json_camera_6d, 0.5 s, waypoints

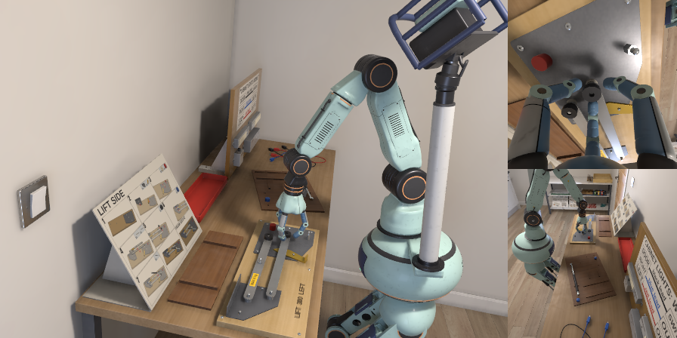R 109 211 1452, -9 92 38, 48 37 -79, 38, tips 0 -27 147, 24 13 147, -23 14 147. Base. Camera 784, 9 -92 -38
{"arm": {"position": [0.109, 0.211, 1.452], "rotation": [0.872, -0.106, 0.478, 0.480, 0.373, -0.794], "gripper": 0.038, "thumb": [0.000, -0.027, 0.147], "index": [0.024, 0.013, 0.147], "middle": [-0.023, 0.014, 0.147]}, "base": [0.000, 0.000, 0.000]}

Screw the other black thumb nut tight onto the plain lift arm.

{"arm": {"position": [0.109, 0.210, 1.451], "rotation": [0.897, 0.243, -0.370, -0.433, 0.306, -0.848], "gripper": 0.039, "thumb": [0.000, -0.028, 0.147], "index": [0.024, 0.013, 0.147], "middle": [-0.024, 0.014, 0.147]}, "base": [0.000, 0.000, 0.000]}
